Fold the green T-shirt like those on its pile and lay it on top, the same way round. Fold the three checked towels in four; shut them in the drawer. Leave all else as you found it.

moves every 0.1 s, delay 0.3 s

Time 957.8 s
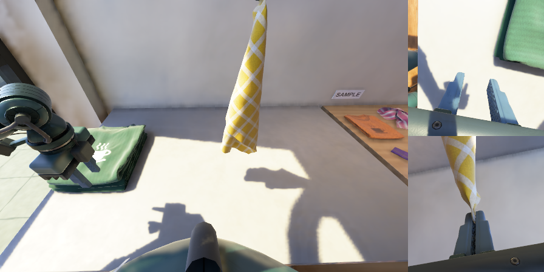C542 R524499350494567574400500492002e590500288 L425589310500600505502495600034e366549262 E500541

hold
hold
hold
hold
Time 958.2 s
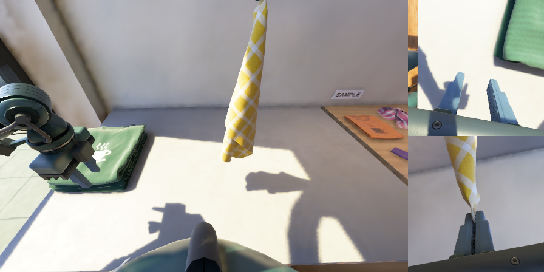C542 R524499350494567574400500492002e590500288 L425589310500600505502495600034e366549262 E500541

hold
hold
hold
hold
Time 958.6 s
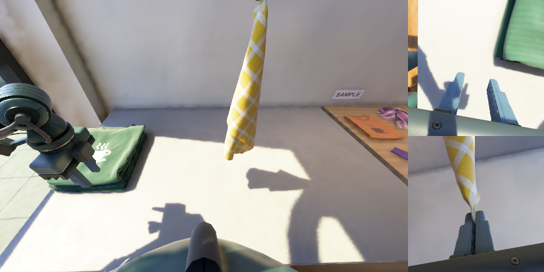C542 R524499350494567574400500492002e590500288 L425589310500600505502495600034e366549262 E500541

hold
hold
hold
hold
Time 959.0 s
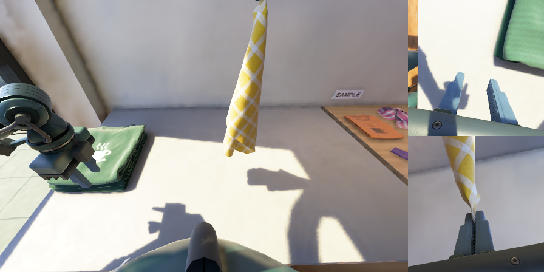C542 R524499350494567574400500492002e590500288 L425589310500600505502495600034e366549262 E500541

hold
hold
hold
hold
